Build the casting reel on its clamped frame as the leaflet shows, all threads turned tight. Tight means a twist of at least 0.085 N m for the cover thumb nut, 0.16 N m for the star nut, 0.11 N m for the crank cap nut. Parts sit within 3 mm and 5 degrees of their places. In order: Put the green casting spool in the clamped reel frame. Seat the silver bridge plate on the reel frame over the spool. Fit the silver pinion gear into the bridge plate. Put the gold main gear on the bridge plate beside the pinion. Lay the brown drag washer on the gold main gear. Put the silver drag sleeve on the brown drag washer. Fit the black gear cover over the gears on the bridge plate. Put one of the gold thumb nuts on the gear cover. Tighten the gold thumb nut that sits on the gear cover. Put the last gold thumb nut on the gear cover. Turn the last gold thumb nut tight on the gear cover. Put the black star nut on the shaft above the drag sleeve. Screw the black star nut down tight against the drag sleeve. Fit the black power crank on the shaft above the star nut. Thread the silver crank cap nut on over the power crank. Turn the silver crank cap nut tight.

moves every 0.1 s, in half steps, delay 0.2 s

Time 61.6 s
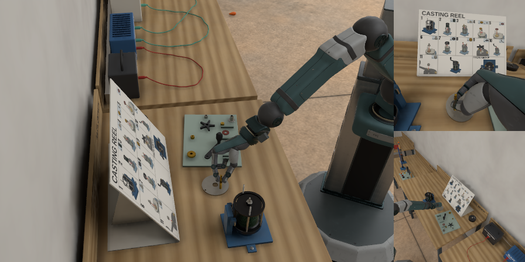C541 R519728461485580441403500525000t515538624i516555625m507544567e623640519

R499498498522482496500
R499498498525480497500t502512496i502488496m500501498
R499498498525478497500
R500496497526476498500
R500496497524474499500
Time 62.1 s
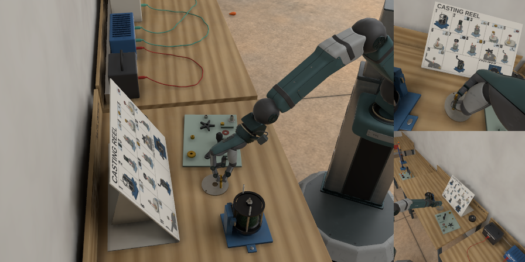C541 R519727462495590456401500510000t515538624i516556625m507544563e622641518

R500498497523474501500
R500500497524474502500
R500500497522472503500
R500498497521472505500
R500498497521472505500
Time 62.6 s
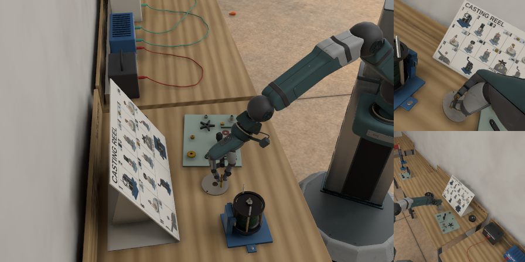C541 R520727462503597477401500486000t516538624i517555625m507545562e620643517

R502500499521472505500
R502500499519472506500
R502500499519472509500
R502500499517472510500
R502500499516474508500
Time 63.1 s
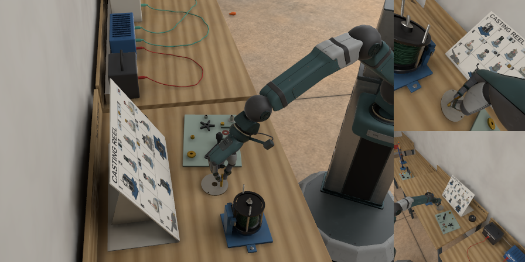C541 R520727462501600497408500460000t516538624i517555625m507545562e619645515

R503500500513480508500
R503500500509484506500
R502500499507490502500
R500502500
hold
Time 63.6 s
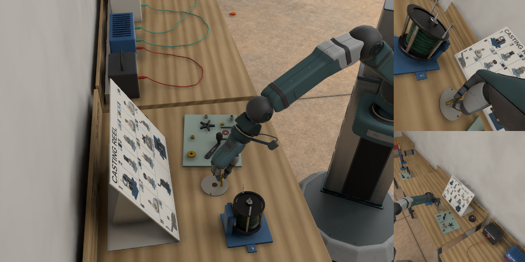C541 R520727462494599509418500443000t516538624i517555625m507545562e619645515

R500502500
hold
hold
hold
hold
Rt501506498i501494498
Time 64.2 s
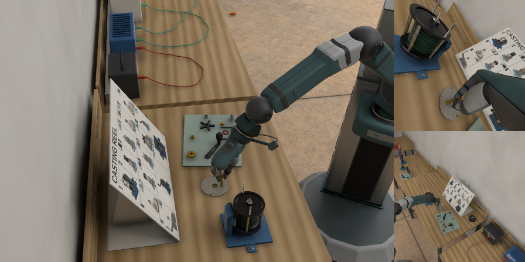C541 R520727462494599510418500442000t516538624i517555625m507545562e619645514

Rt501500500i500499500
Rt500498500i500502500
Rt500496500i500504500
Rt499493500i499507500m500500502
Ri499507500m500497504
Ri499504500m500499507
Rm500500504
R500500500497504500500m500500503
